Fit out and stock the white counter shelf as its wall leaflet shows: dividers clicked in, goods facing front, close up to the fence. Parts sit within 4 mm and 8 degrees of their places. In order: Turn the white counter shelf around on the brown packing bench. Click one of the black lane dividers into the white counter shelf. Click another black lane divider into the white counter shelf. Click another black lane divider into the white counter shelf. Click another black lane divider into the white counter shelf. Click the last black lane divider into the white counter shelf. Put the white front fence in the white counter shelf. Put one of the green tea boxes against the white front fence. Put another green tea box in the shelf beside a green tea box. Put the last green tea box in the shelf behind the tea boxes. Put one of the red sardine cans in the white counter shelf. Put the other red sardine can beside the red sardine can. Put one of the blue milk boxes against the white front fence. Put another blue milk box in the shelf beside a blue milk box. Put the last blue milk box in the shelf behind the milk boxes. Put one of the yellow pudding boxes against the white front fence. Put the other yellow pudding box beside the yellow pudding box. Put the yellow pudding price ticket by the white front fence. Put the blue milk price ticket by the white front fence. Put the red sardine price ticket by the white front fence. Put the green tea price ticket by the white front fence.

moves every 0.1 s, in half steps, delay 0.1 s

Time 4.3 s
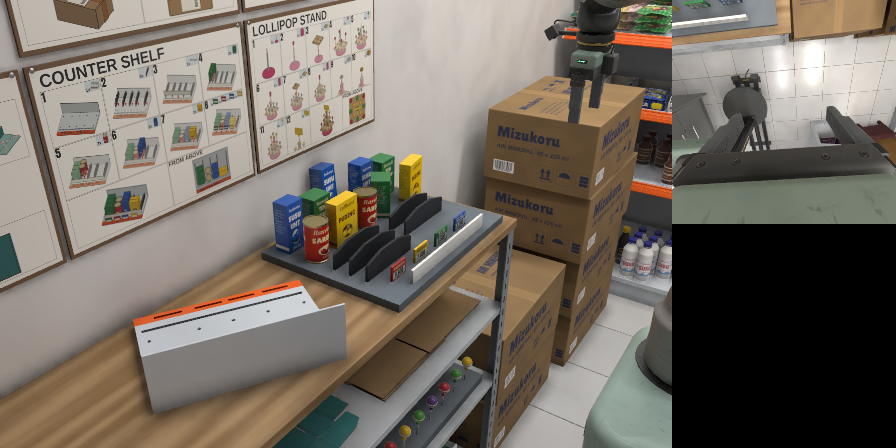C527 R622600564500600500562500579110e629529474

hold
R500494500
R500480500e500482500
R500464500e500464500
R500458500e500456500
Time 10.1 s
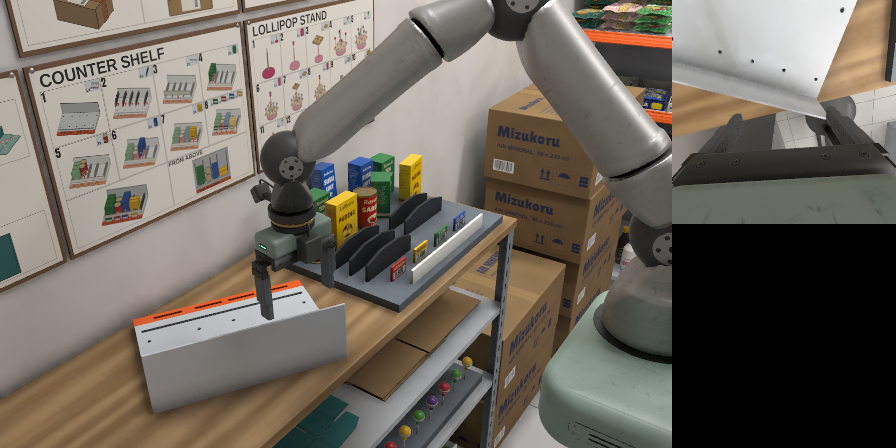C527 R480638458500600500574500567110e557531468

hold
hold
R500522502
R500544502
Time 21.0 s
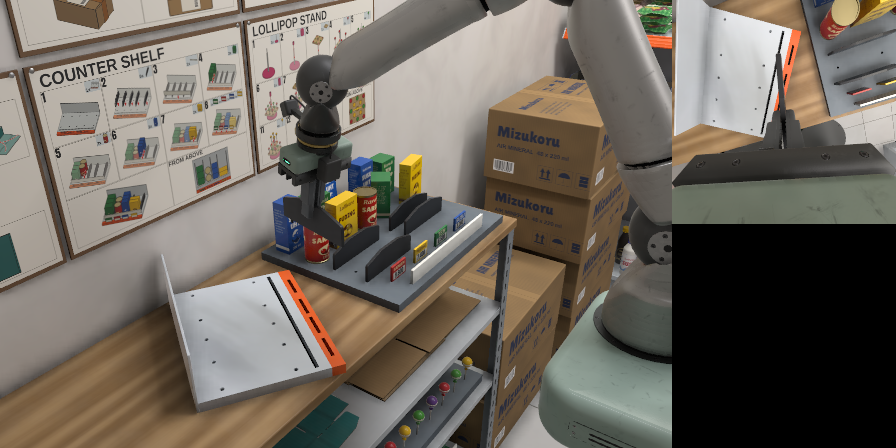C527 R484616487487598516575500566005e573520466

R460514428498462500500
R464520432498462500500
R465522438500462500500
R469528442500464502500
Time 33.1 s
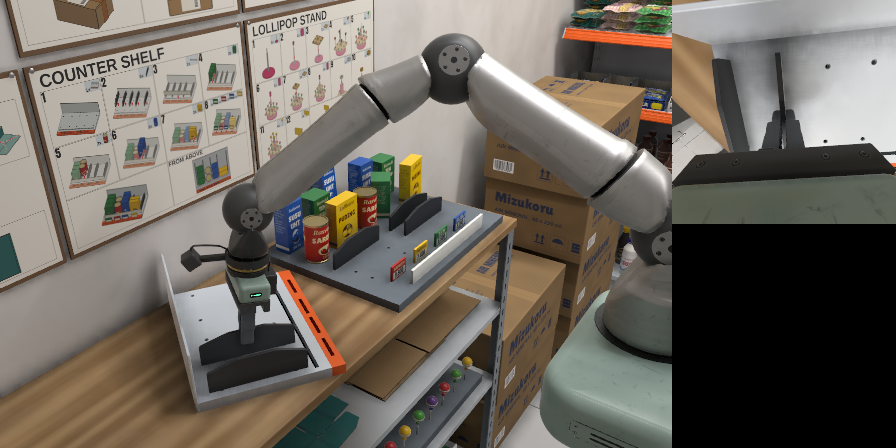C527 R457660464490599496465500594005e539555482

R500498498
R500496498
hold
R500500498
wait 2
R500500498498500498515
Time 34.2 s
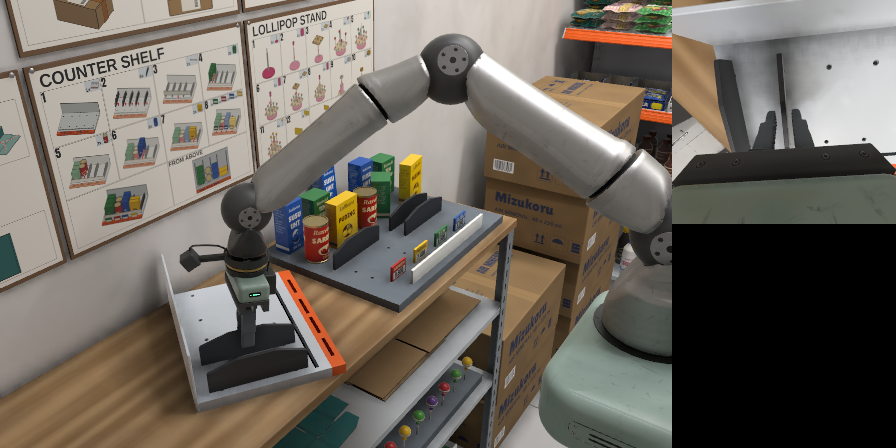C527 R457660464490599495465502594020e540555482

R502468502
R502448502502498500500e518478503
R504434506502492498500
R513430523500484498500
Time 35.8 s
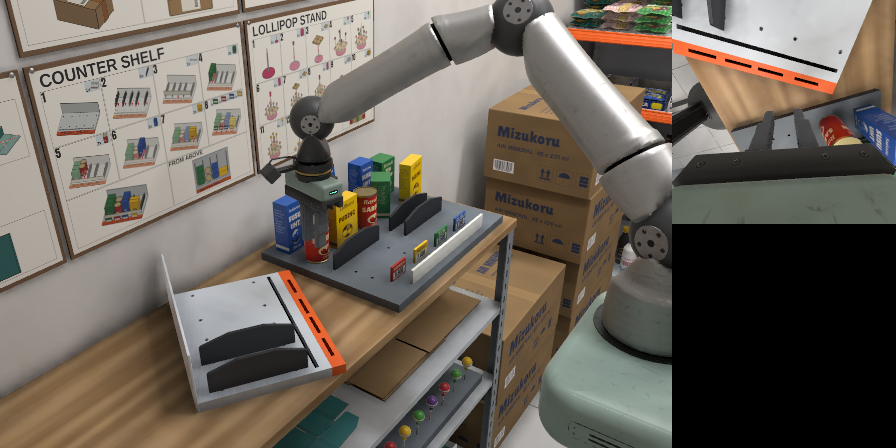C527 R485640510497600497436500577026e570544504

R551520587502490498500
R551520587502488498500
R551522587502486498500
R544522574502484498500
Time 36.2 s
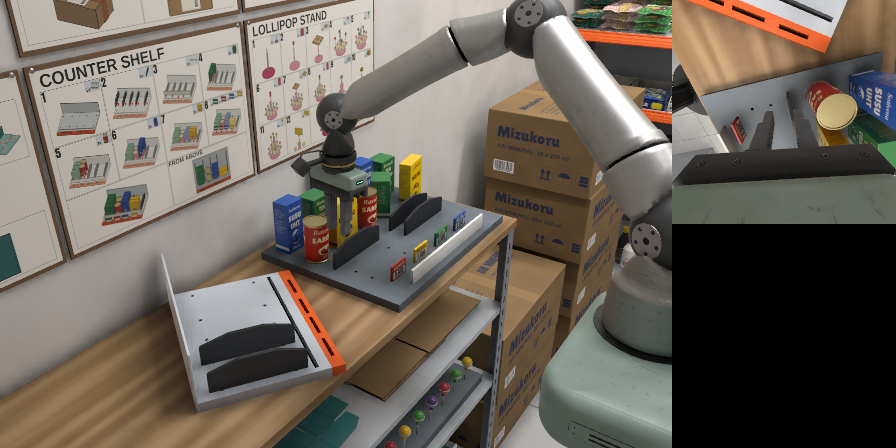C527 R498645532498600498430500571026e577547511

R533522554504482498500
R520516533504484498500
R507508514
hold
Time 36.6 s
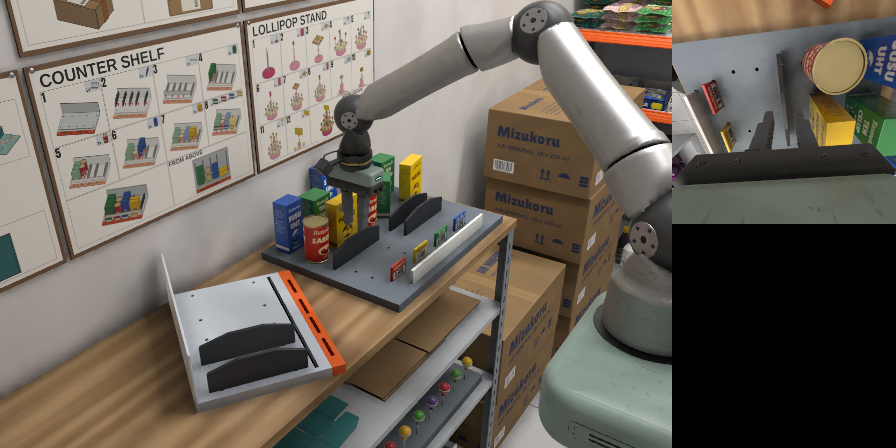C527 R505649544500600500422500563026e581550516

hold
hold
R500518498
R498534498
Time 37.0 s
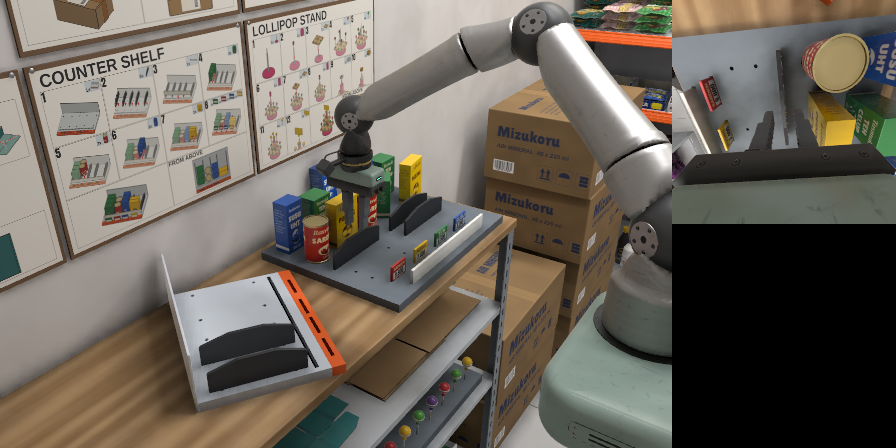C527 R506650545500600500421500561026e581551516

R498540500
R500536500
R500526498
R500514500500500502500
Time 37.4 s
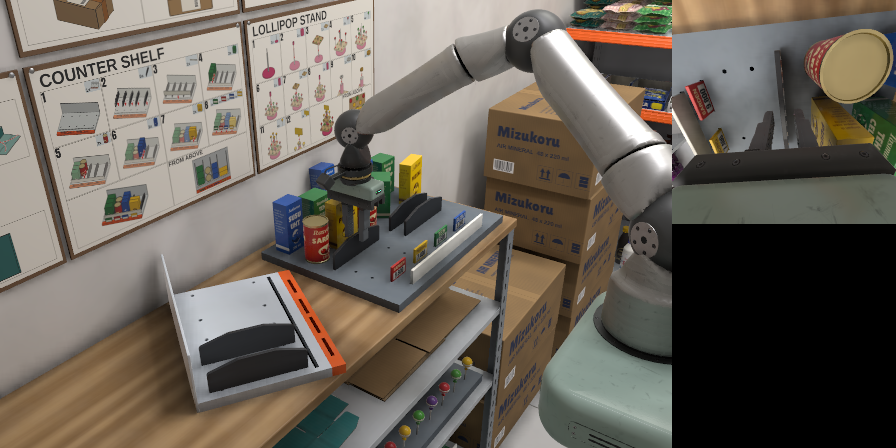C527 R506658545500600500421500561026e579554518

R500506500
hold
hold
R500500500500500500474
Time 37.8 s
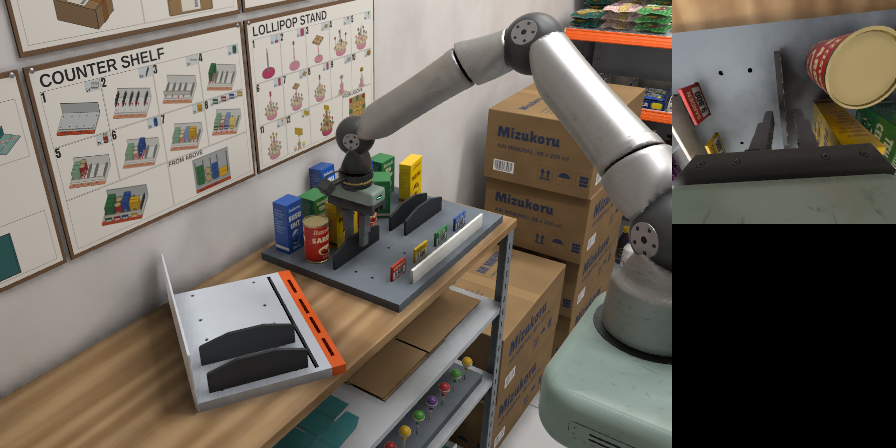C527 R506660545499600500421499561026e579555519

hold
hold
hold
R500488500
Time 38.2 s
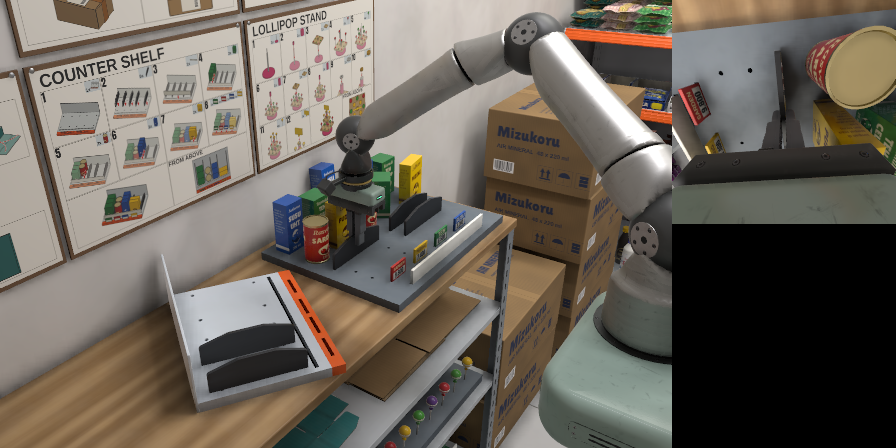C527 R506660545499600500421499561005e579555519

R498466498e510488497
R487454483500506500500
R468456460500518500500
R447468437500524498500
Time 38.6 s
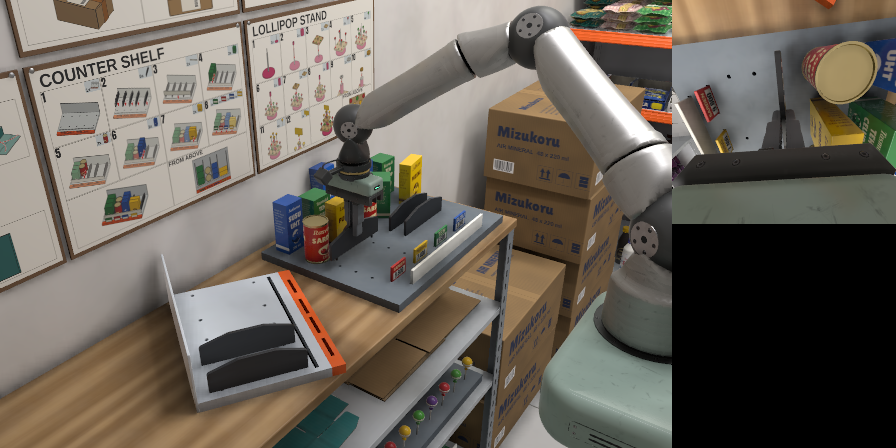C527 R504653542499600500423499564005e580552517

R436478423500522498500
R432488418500520500500
R432492416500516500500
R432494416500514500500
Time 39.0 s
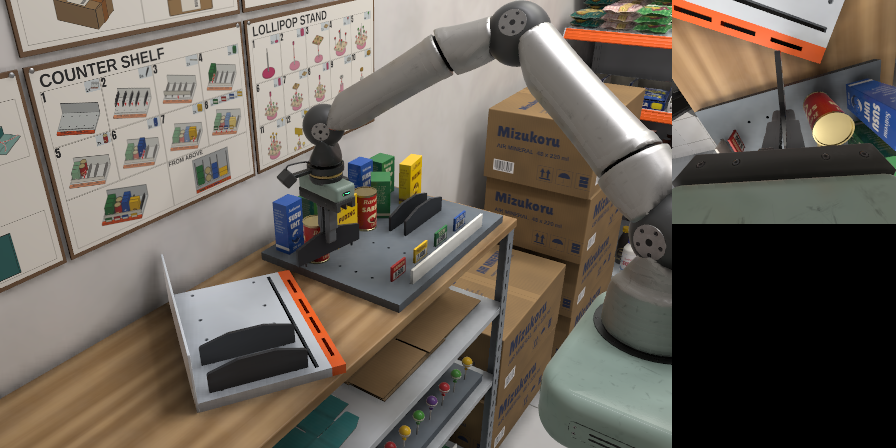C527 R491648528500600500434500575005e570549509

R430496416500514502500e448510469
R432496416500514502500
R432498418500512500500
R430502416500514500500
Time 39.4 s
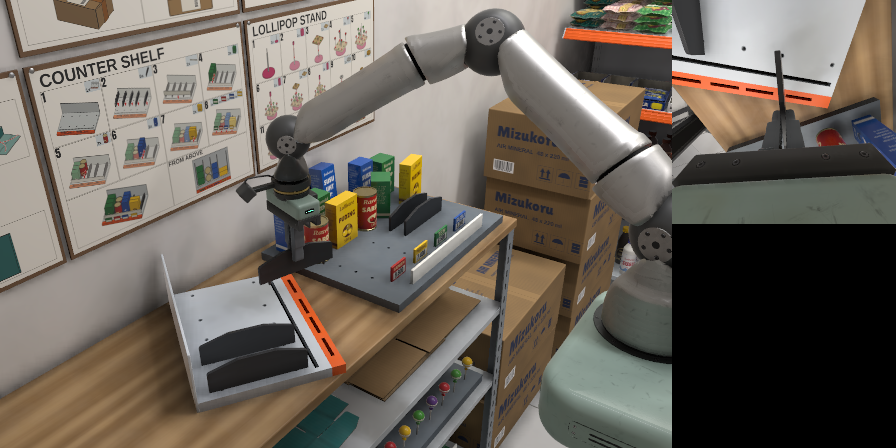C527 R475647507499600500444499583005e558550501

R430506416500516500500
R434510418500520500500
R434518418500524500500
R445526433500522500500
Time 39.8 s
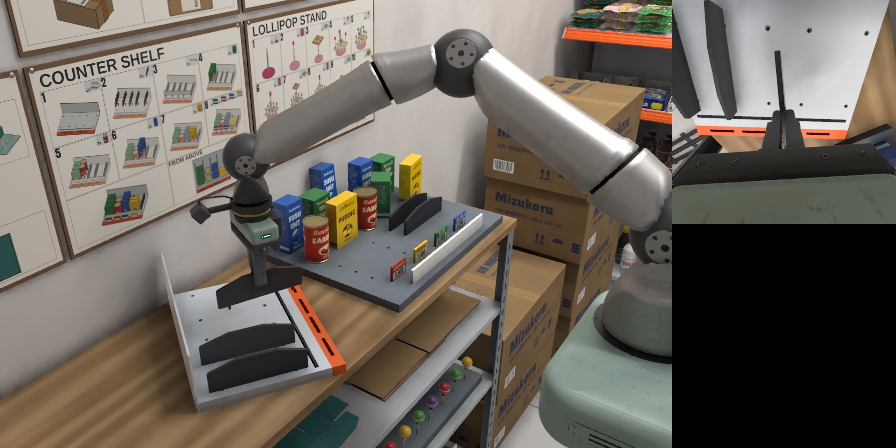C527 R459649488500600500456500590005e545555491

R462534454500516502500
R481528479500508502500
R492512492
hold
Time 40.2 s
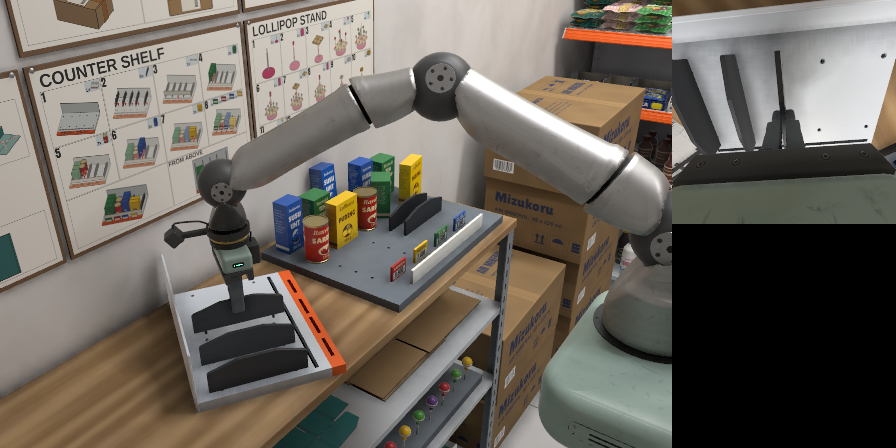C527 R452655480500600500465500594005e536562484

hold
hold
R500506500498500500500e501508510
R500512500496502500500
R500516502496502500500
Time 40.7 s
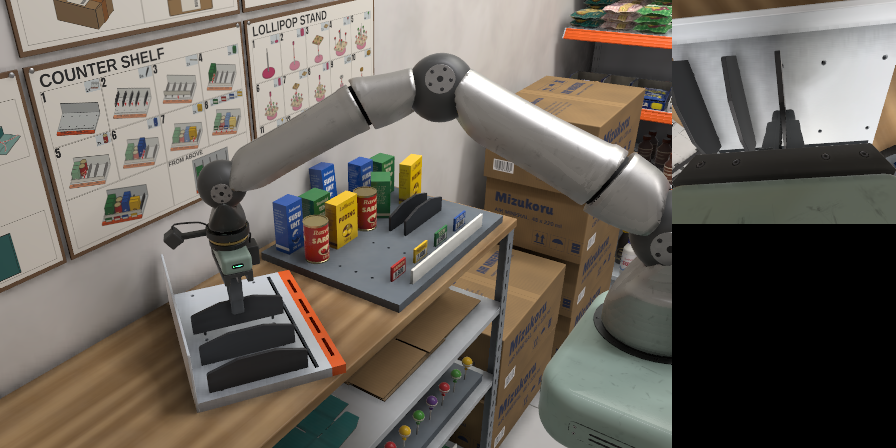C527 R452656479500600500465500594005e536563484

R500518500498500500500
R500518500
R500520500
R500522500
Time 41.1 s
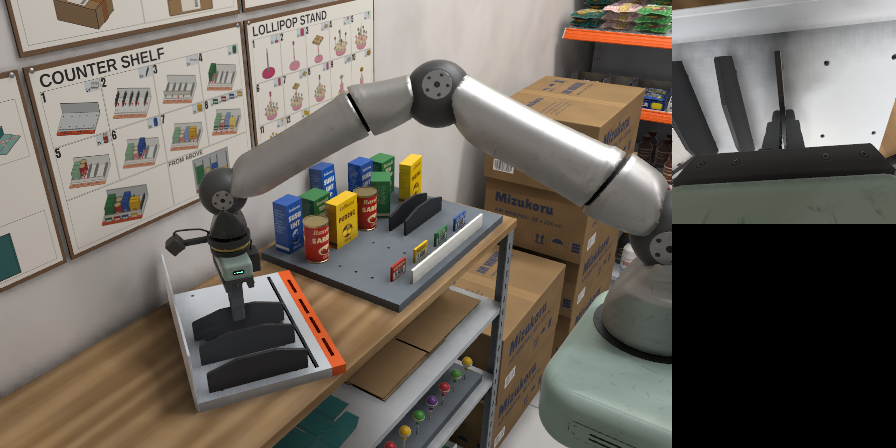C527 R452659480500600498465502594005e535565485

R500528500
R500528498
hold
R500516498
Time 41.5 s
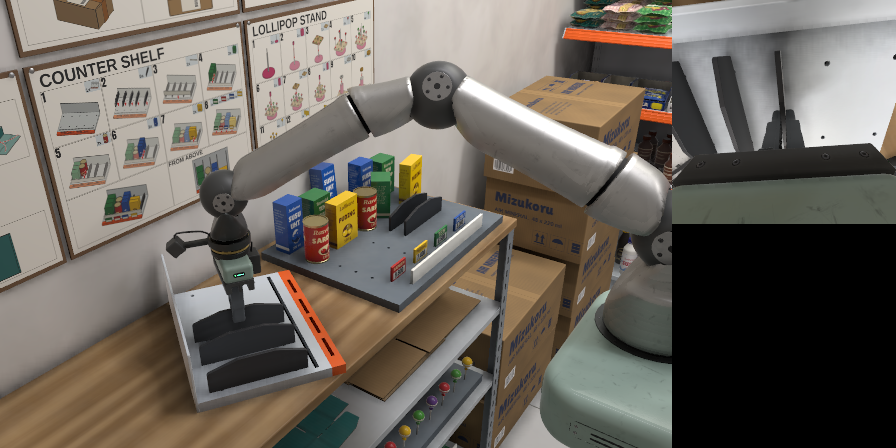C527 R452660480499600499465501594005e535566485

R500504498
R500500498
R500496498
R500498500
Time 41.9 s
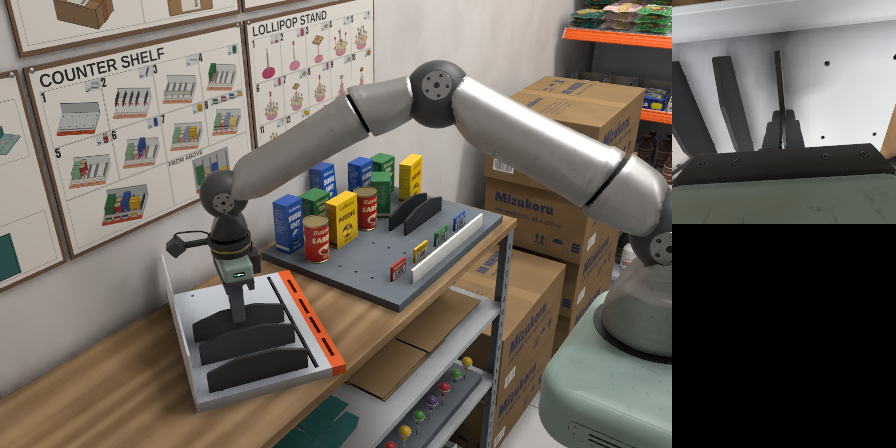C527 R452660480500600499465501594005e535565485

R500502500
hold
hold
R500502498498500500515
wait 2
R500500502500500500500
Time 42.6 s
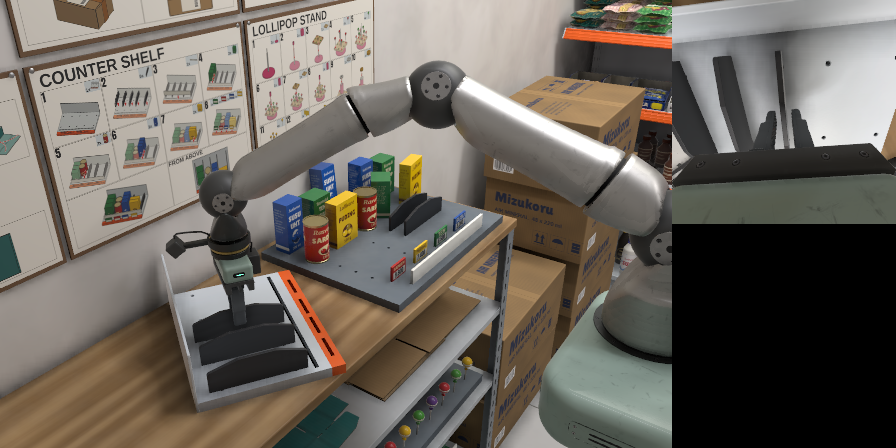C527 R452660479500600498465502594020e535566485

R500488502
R500468500
R504446502500498502500
R512434509500494502500
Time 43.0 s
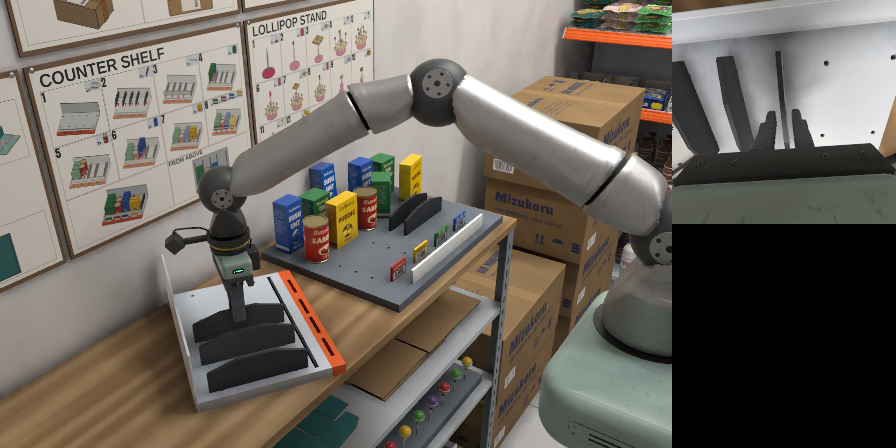C527 R452658479500600498465502594020e536564485

R529434522500490500500
R552444539500486500500
R571458554500486502506e570446542
R581472560498490502500
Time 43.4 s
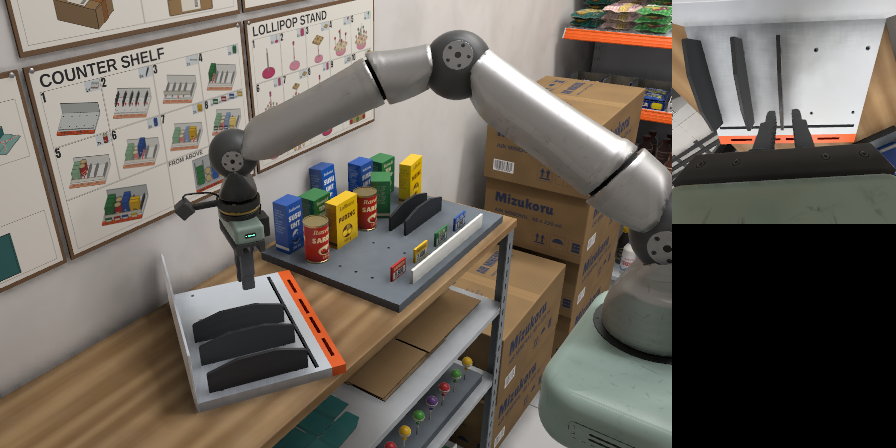C527 R459643484499600498459501591020e544553488

R583482562498492502500
R583488560500492500500
R583494562500490500500
R581496564498490500500
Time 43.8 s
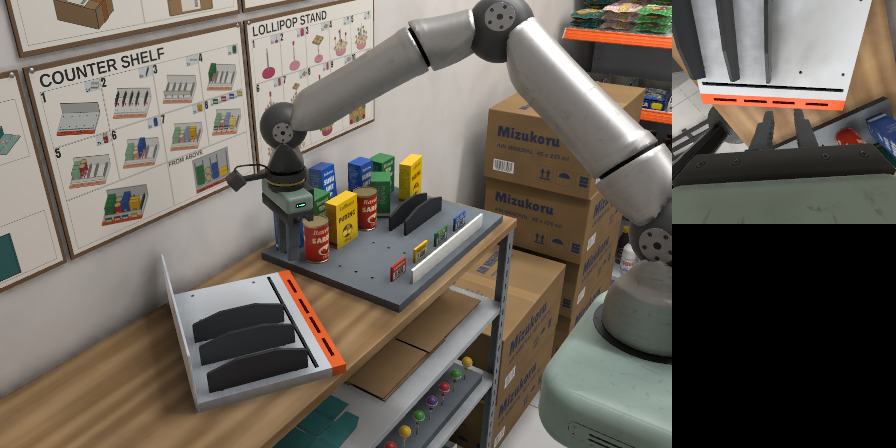C527 R477638498497600498452501588026e561543496

R581496568498490500500
R576496570500490502500e567484530
R572496574500490502500
R570498578500490500500
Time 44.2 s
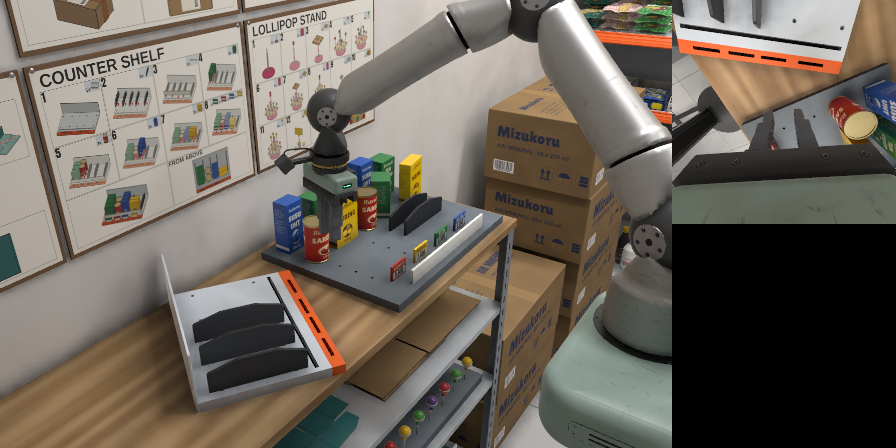C527 R492638511497600497446501584026e576538502

R568498580500490500500
R564496581498490502500
R560496585498490502500
R555498589500490500500
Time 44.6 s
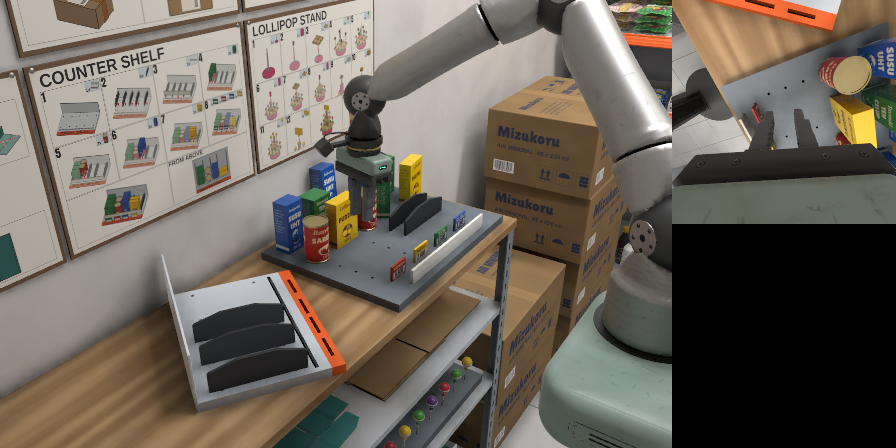C527 R508637528496600496440500580026e589537507

R553498591500490500500e540522532
R549498593500490502500e538528534
R545498593500492502500e530532534
R543500594500492500500
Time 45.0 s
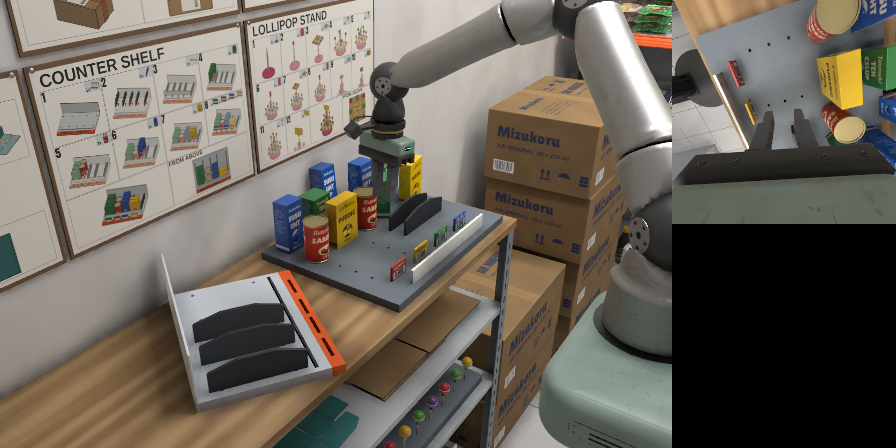C527 R521636551495600495433500574026e597542514

R543506594500492500500
R543514594500490502500
R539526588500488502500
R538544580500488502500
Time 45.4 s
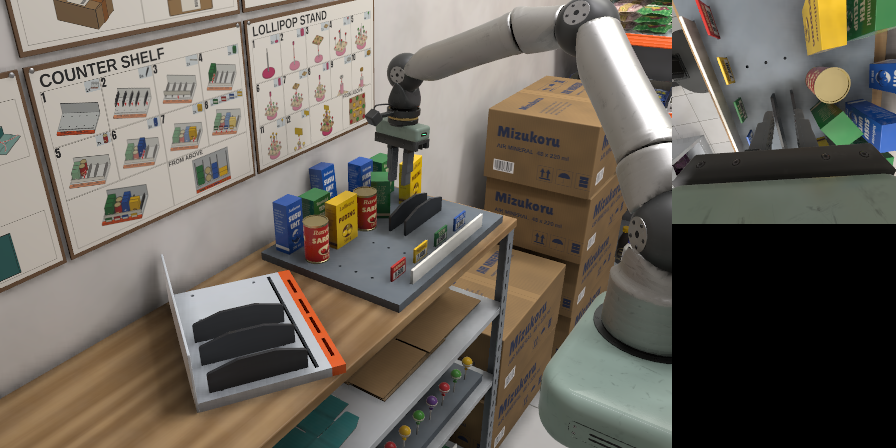C527 R531637572494600494428500569026e602550522

R527554561500488502500
R514552533500490500500
R503536512500492500500
R502514504
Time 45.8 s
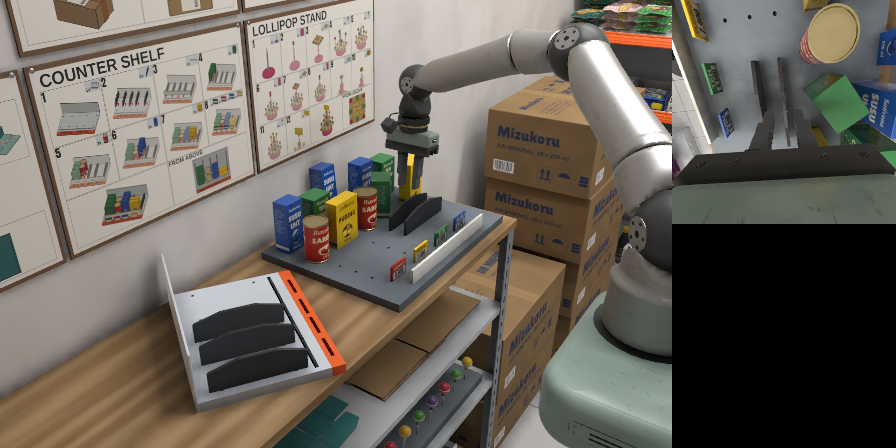C527 R537646585494599492422500563026e602562529

R502504500
hold
hold
R500516500
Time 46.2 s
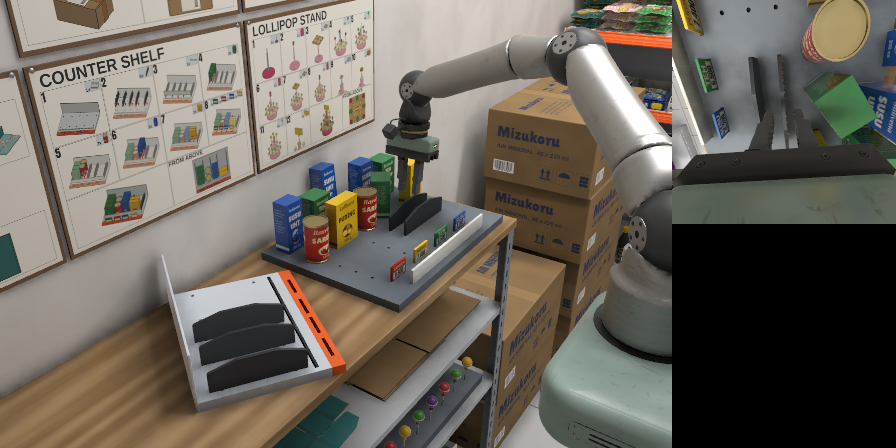C527 R537650585494599492421500561026e602563529

R498534498500502502500
R498542498
R500538500
R500526500
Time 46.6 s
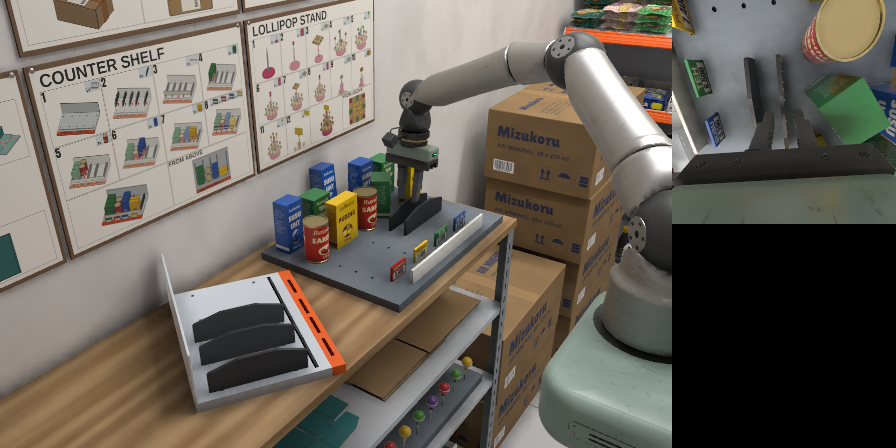C527 R537656585493599492421499562026e602566531

R500514500
hold
hold
R500500500500500500474
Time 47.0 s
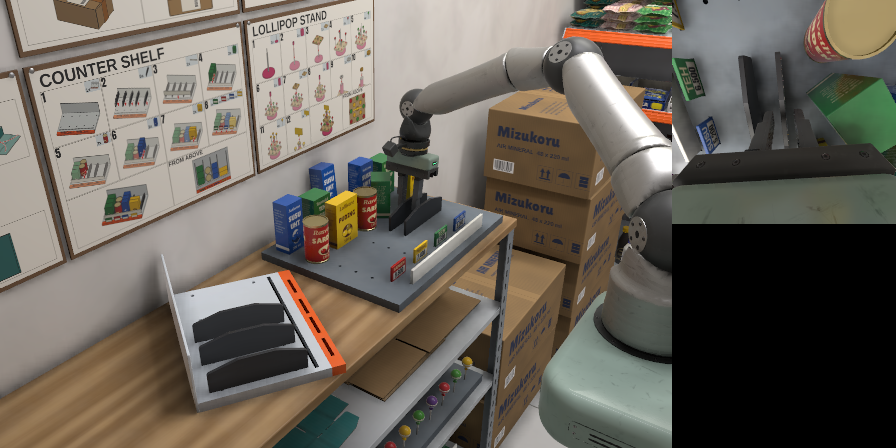C527 R537660585493599492421499562026e601568531

hold
hold
hold
R500496500
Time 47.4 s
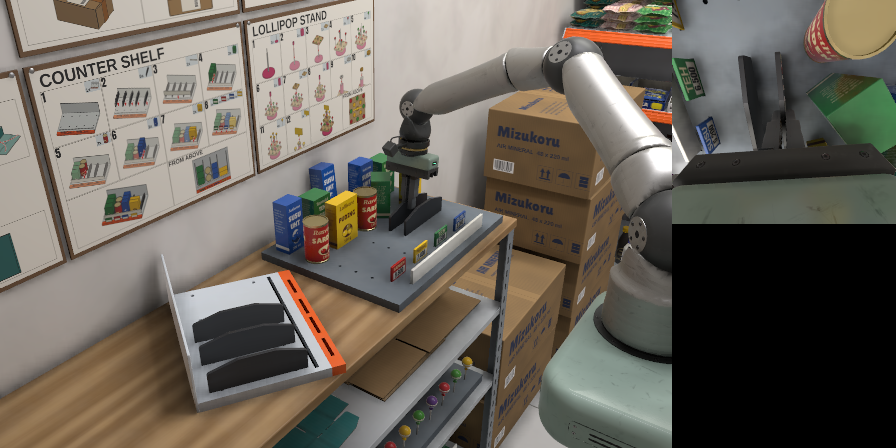C527 R537660585493599492421499562005e601568531

R500478500
R498454498e506482494
R493430488500506500500
R485420473500514500500
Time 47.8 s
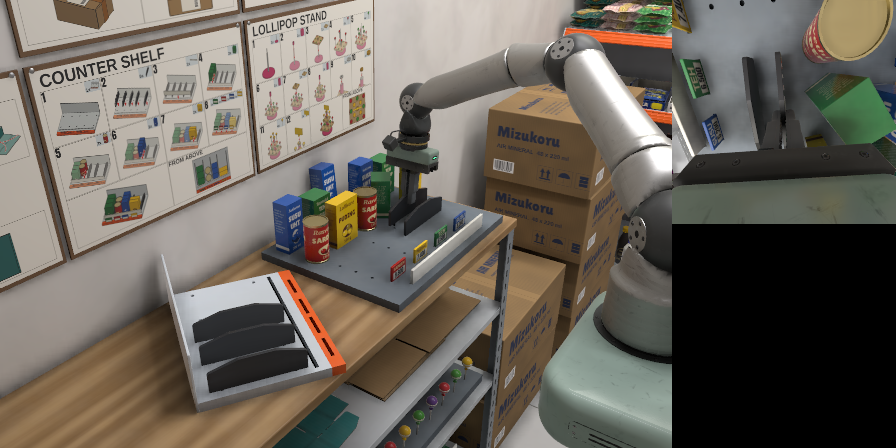C527 R537655585493599492421499562005e602565530

R471428448498514500500
R460446430498514500500
R452468417500514498500
R451482411500512498500
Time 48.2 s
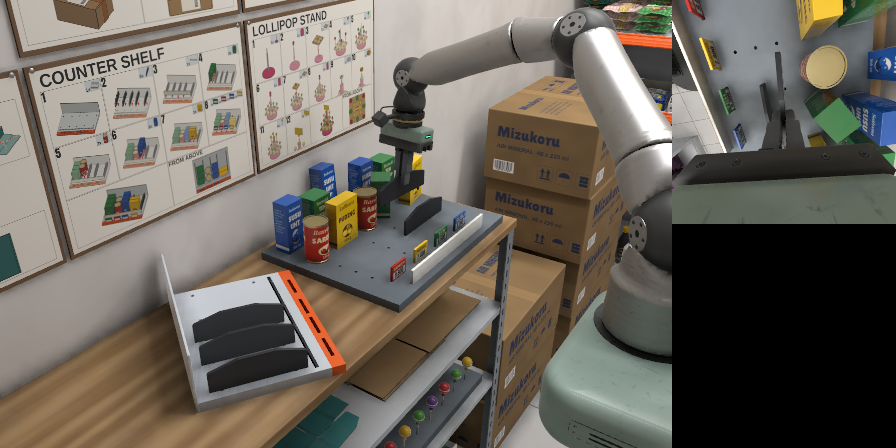C527 R532641577492599493427499568005e602553524

R447496409500510500500e481468473
R449504411498508502500
R447508411498508500500
R443508413500510500500
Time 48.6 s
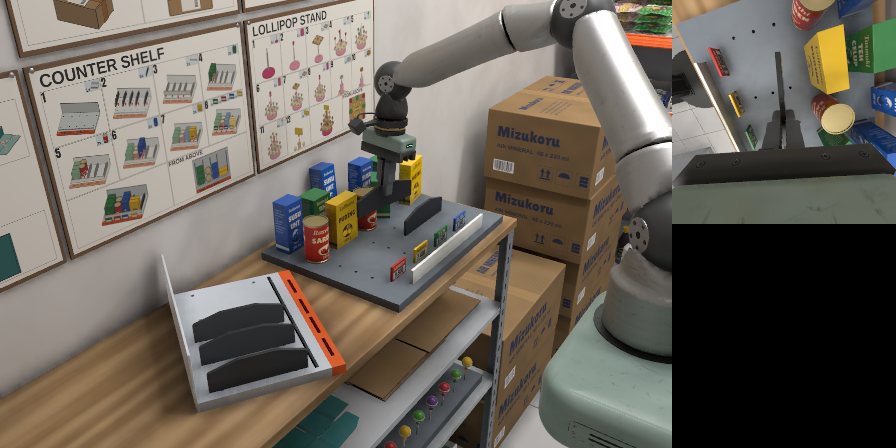C527 R520638555492599493434499575005e597545517

R436508415500510500500
R434508420500510500500
R432510422500512500500
R428508426500512500500
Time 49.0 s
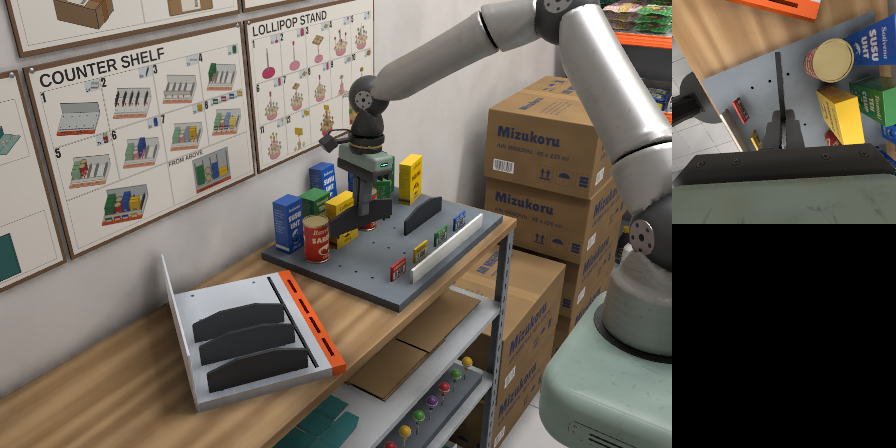C527 R508640538492599494439500579005e587542511

R424508430500510500500e443512483
R419510434500510500500
R417510438500510500500
R413508441500510502500
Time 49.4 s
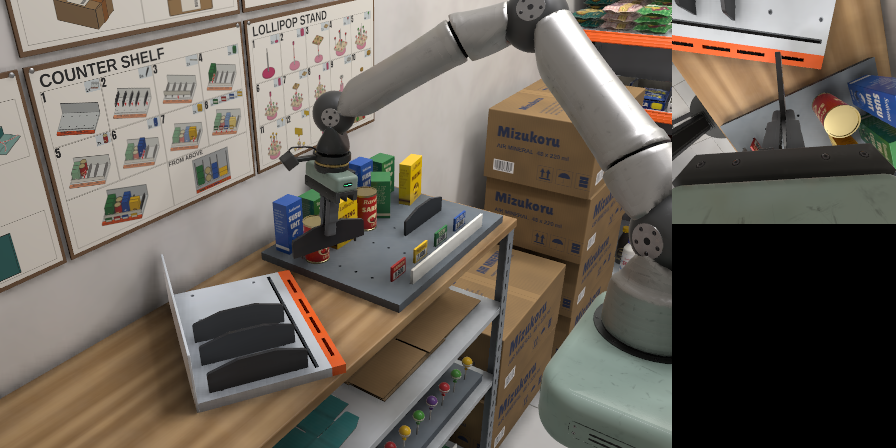C527 R489642520492600495447500585005e574544507

R413510445500510502500
R411512447500508500500
R411514447500508500500
R411518447500508500500
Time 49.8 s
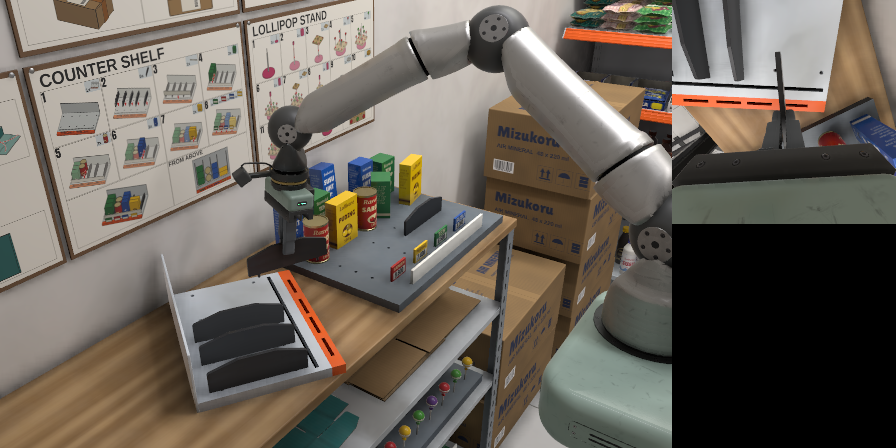C527 R470644507491599495454500589005e558550501

R414526451502510502500
R420534454502512502500
R444538467500512500500
R469538482500510500500
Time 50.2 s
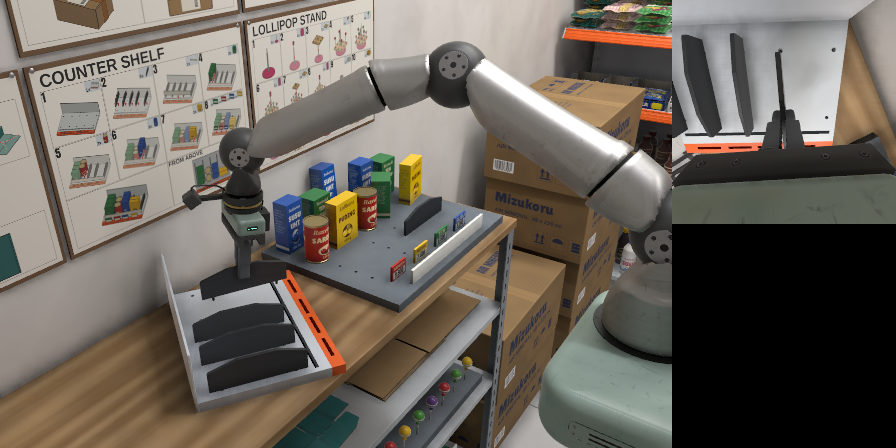C527 R451650496491599496461500592005e542562492

R488524495e490520499
R496506500500502502500
hold
hold
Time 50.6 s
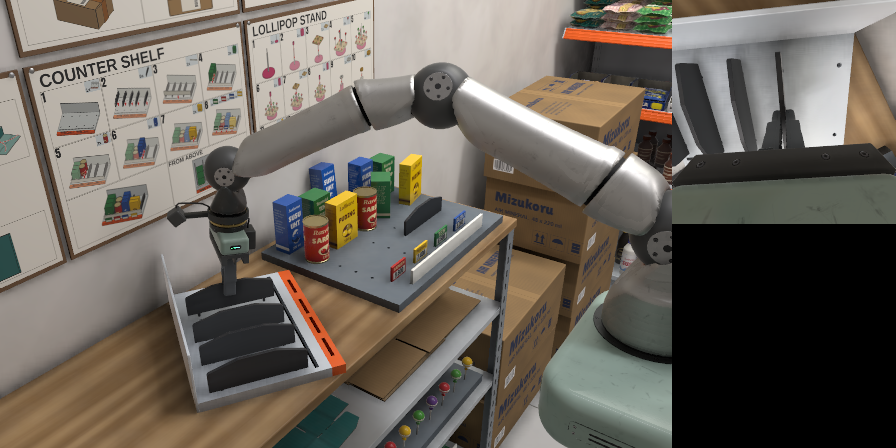C527 R446655494490599497465500594005e538567491

R500504500498500500500
R500510500496500500500
R500514500
R500516498
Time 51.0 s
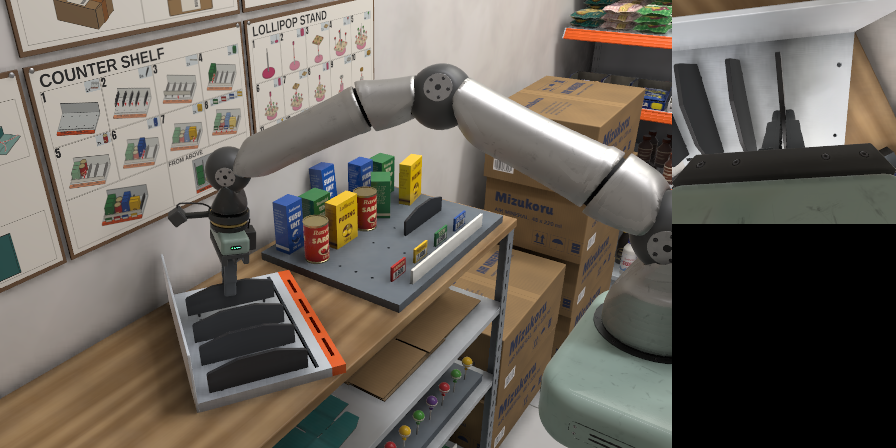C527 R446656494490599495465501594005e538568491

R500520498
R500522500
R500522500
R500526500
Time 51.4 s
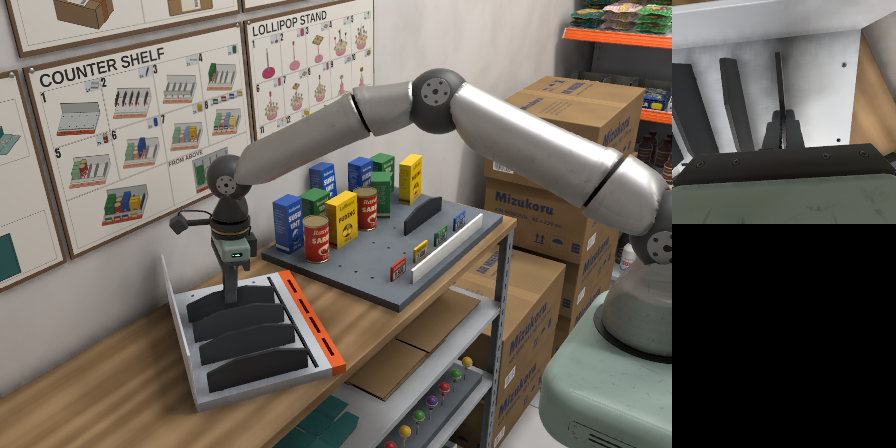C527 R447660494490599495465501594005e537570492

R500528500
R500526500
R500514500
R500504500
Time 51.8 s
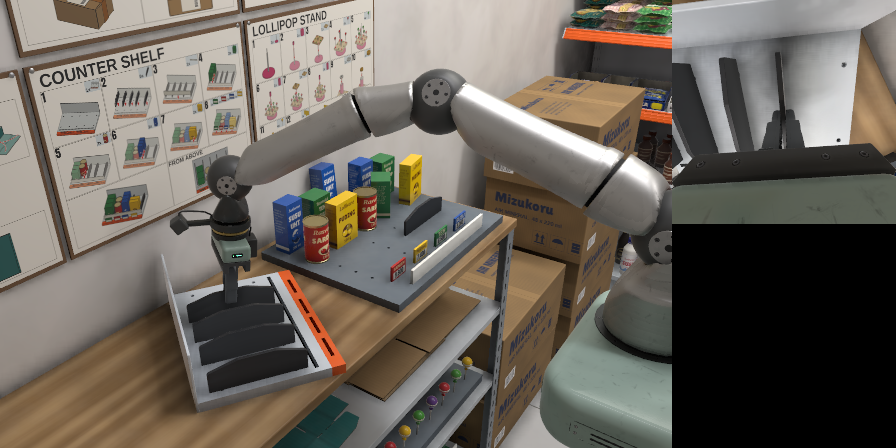C527 R447660494490599495465501594005e537570491

R500498500
R500496500
R500498500
R500500500
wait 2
R500500500498500500515
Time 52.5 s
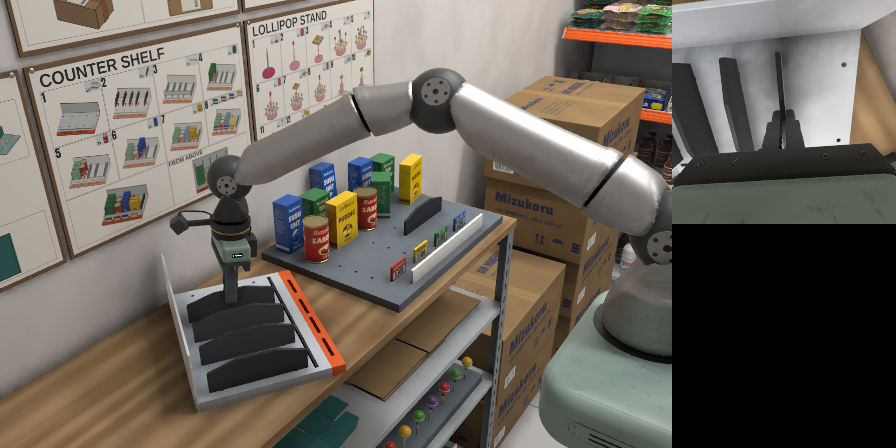C527 R447660494490599495465501594005e537570492

hold
hold
hold
R500490498
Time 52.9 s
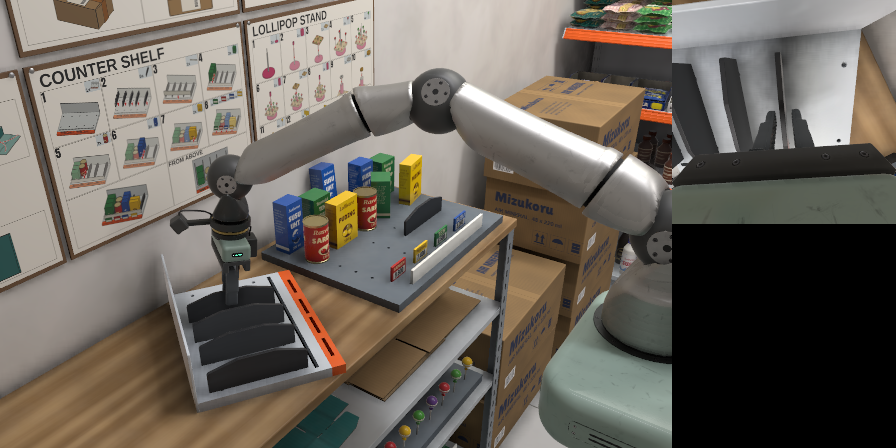C527 R446660494490599494465502594020e537570492

R500468500
R508452502500498500500
R520446509500496502500
R541454520500492504500
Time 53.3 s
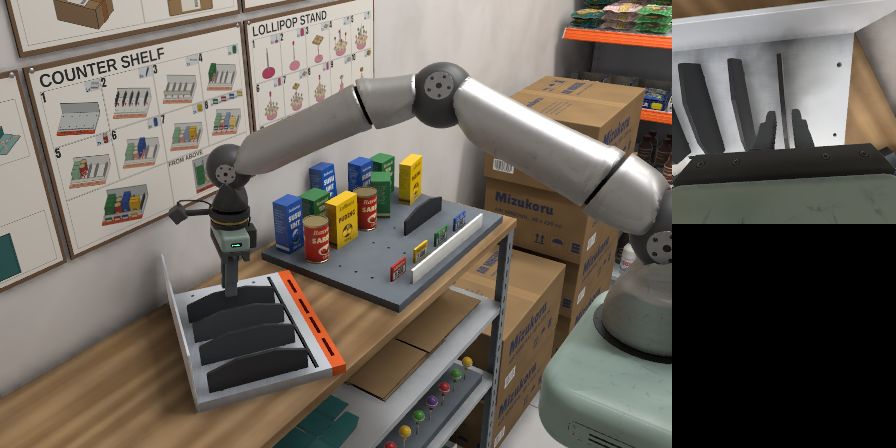C527 R447655494490599494465502594020e539566492

R568468534498488506500
R586482543498488506506e579448550
R590490545498490504500
R590496545496490504500
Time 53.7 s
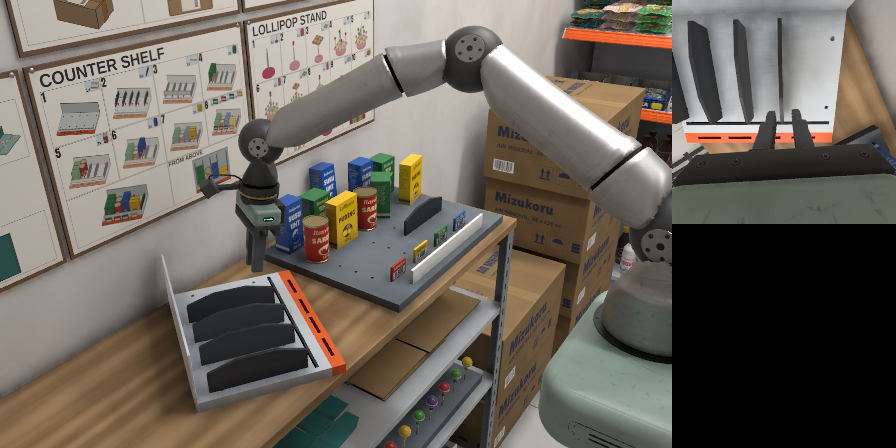C527 R461646501486599493458501591020e552554499

R592498545496490504500
R592500547498490504500
R588500547498490504500
R587500551498488504500
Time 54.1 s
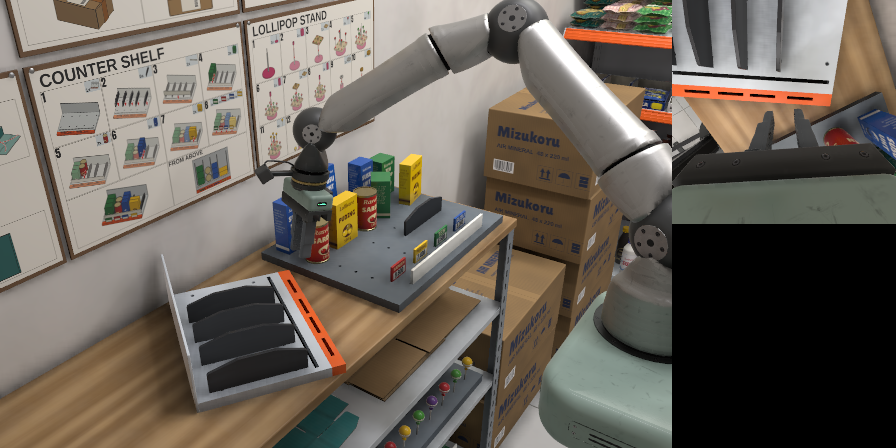C527 R481645511484598490451501587026e570546507

R585500557496488506500
R581500560496488506500e582504536
R579502562496488504500
R577502566496488504500
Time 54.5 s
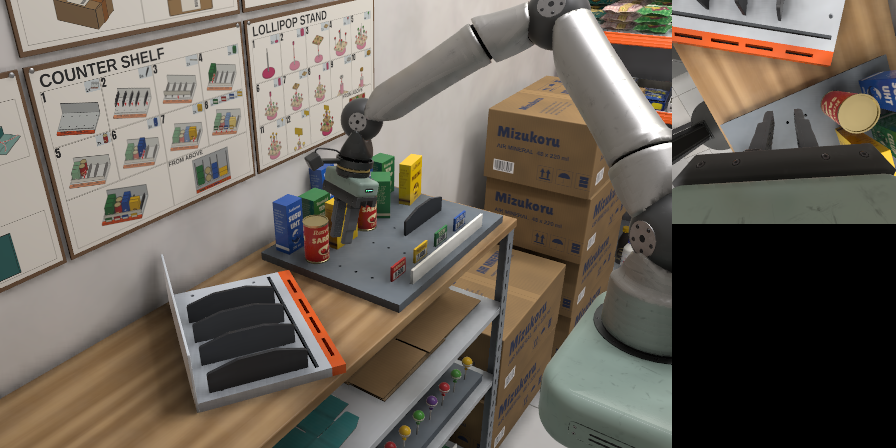C527 R497645522481597486444501583026e588544514

R572502570496488506500
R570500574496488506500
R566500576496488506500
R562502579498488504500
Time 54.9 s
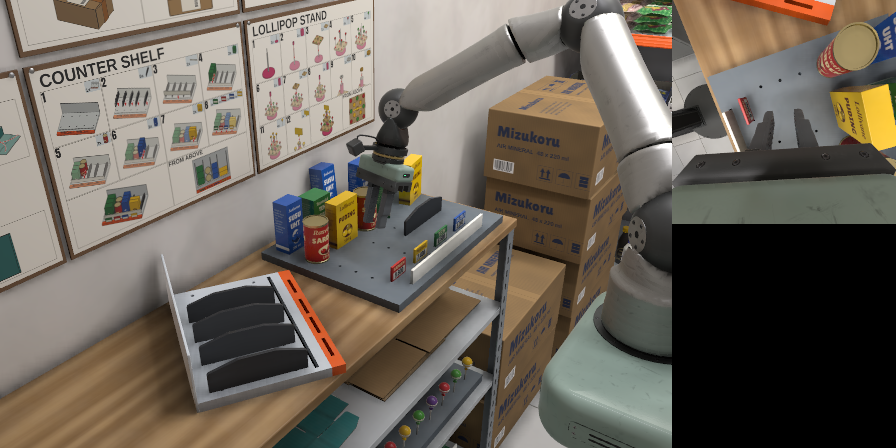C527 R516645539478596481436500577026e604548520

R560502583498490504500
R558502583496492504500e541542526
R558502583496492502500e535544526
R556504583498490502500
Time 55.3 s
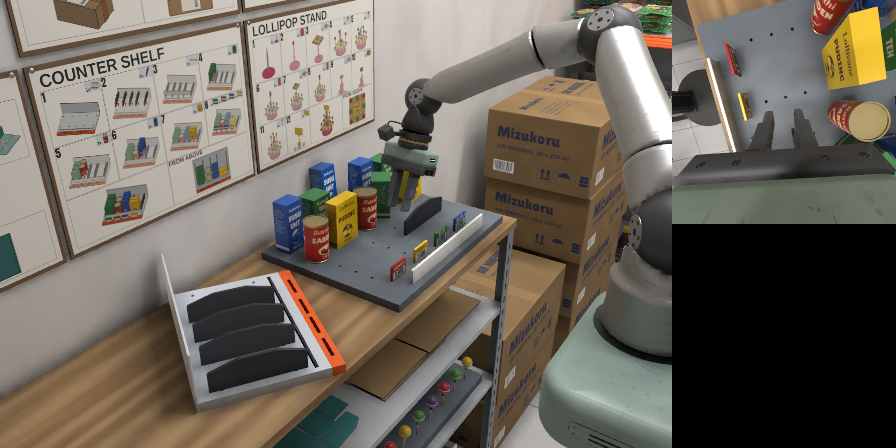C527 R530646557476594477430500571026e614556526

R556506583498490504500
R550512571496490504500
R537516552496488504500
R520514529496488504500
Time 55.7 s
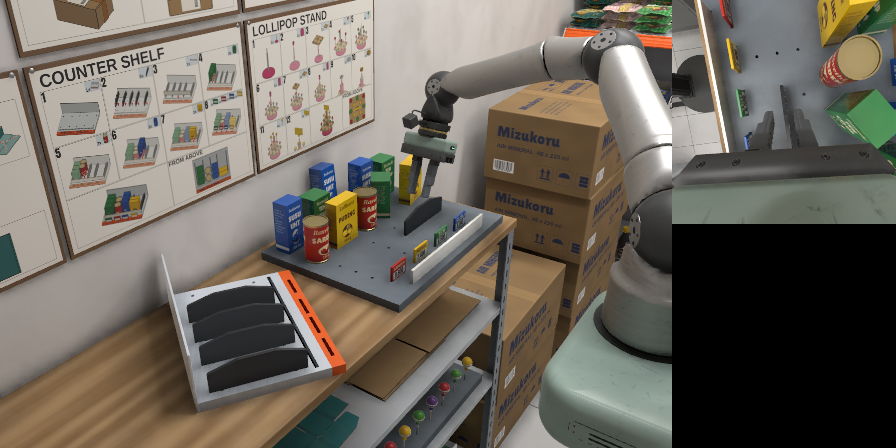C527 R542647574476593472424500565026e618566531

R509506513
hold
hold
hold
